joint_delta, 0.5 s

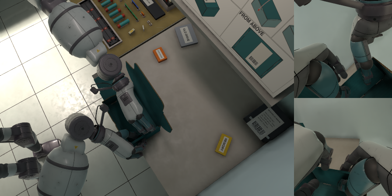R joints 51 37 -45 115 -4 -101 131, 721 -234 41, 58 13 -81, 21 -98 -1, 3, tips 23 49 151, 31 72 153, 6 73 153. L joints 107 23 -109 87 2 6 65, 762 -198 91, 31 -46 -83, -6 87 -50, 20, tips 22 -37 153, 30 -78 154, 5 -78 154. Torso joints 465. Base. Camera 753 -397 934, 6 33 -94, 94 -34 -6

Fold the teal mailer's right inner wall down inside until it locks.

R499500499497500503500497t501527488i499480491m501492496 L488497505488497505494499i500500500m501501499 B500500500
